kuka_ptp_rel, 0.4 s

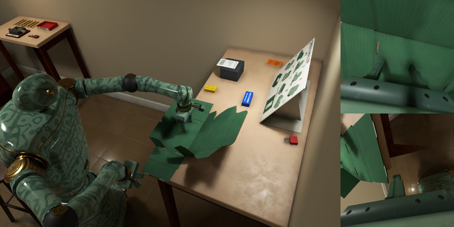R joints 121 43 -126 129 -132 44 -66, 461 -97 -16, 31 43 -85, -33 -79 -52, 0. L joints 99 15 -81 46 118 -112 41, 674 173 15, 1 0 -100, -44 -90 0, 65. Torso joints 223. Base. Camera 750 -723 983, -12 71 -69, 99 5 -12

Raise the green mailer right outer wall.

R: PTP_REL {A1 6.84, A2 -0.94, A3 1.84, A4 0.18, A5 10.79, A6 1.19, A7 -4.66}
L: PTP_REL {A1 -0.08, A2 -0.09, A3 0.02, A4 -0.20, A5 -0.08, A6 0.08, A7 -0.16}
